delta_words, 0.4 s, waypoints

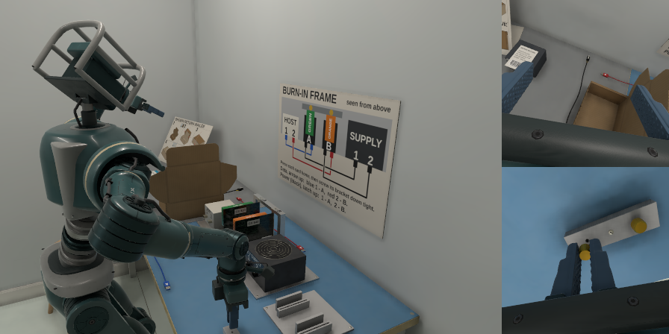R -43 619 703, -1 100 0, 30 0 -95, 12. L -399 240 1476, 68 51 52, 61 -1 -79, 110. Base. Camera 669, 0 31 95, 100 0 0

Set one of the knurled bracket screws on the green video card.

R right 19 up 80 away 117 ccw 24 close 12 L right 0 B500500500
